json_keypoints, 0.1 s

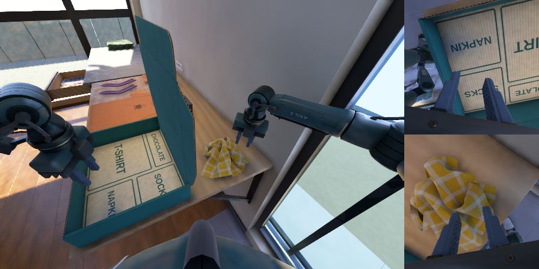R 553 -162 914, 14 6 -99, -33 -94 -10, 32. L 347 292 998, 5 0 -100, 100 0 5, 34. Base. Head 0 41. Camera 113 0 1340, 75 0 -66, 0 -100 0
{"right": {"points": [535.8, -169.3, 1032.2, 561.6, -137.9, 916.4, 544.3, -186.8, 911.0]}, "left": {"points": [340.9, 292.4, 1118.2, 373.5, 292.5, 999.6, 319.7, 292.4, 997.1]}, "base": [0.0, 0.0, 0.000], "head": [-0.001, 0.722]}

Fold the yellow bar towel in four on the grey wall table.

{"right": {"points": [538.4, -153.3, 1043.7, 570.6, -118.5, 929.8, 544.9, -168.8, 921.5]}, "left": {"points": [341.1, 292.5, 1118.3, 373.7, 292.5, 999.7, 319.9, 292.4, 997.1]}, "base": [0.1, -0.1, 0.000], "head": [-0.001, 0.723]}
